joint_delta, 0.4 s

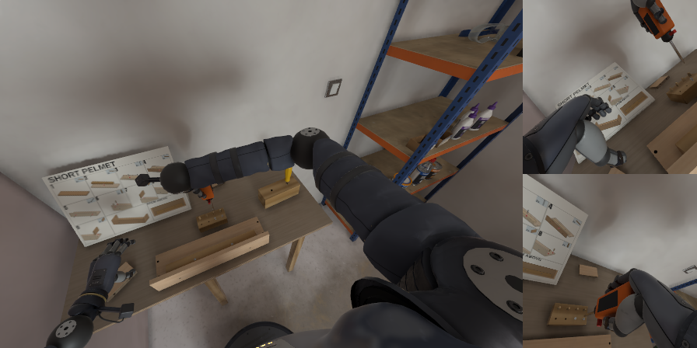R joints 79 12 -95 90 39 -94 103, 583 -16 1098, 7 -6 -100, 92 -38 8, 36, tips 5 20 123, 21 69 125, 5 73 126, -12 76 122, -27 69 109. L joints -4 52 -33 104 -56 -17 104, 508 260 971, 57 -19 -80, -78 19 -60, 76, tips 15 -1 124, 21 -92 125, 4 -92 125, -13 -93 121, -27 -92 108. Torso joints 890. Base. Camera 124 -33 1602, 63 -28 -72, -41 -91 0

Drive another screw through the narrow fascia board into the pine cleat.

R502521497523495538460485t506532490i499485496m500489497r500495499l500500500 L499500500501500499500500t500500500i500500500m500500500l500498500 B500500500
